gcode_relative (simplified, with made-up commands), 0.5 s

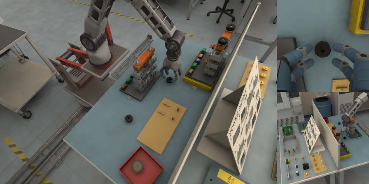R 830 64 49, 0 0 -100, 100 -1 0, 39, tips 18 -28 147, 18 28 146, -18 27 146, -18 -28 146. Camera 1057 -511 766, -37 44 -82, 83 56 -8

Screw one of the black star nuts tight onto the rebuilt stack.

G91 G1 X-0.4 Y0.2 Z-23.4 A0.0 B0.0 C0.0 S26.0
M100 (thumb) 0.0 7.6 0.1
M100 (index) 0.0 -8.3 -0.9
M100 (middle) 0.0 -7.9 0.1
M100 (ring) 0.0 8.6 0.4
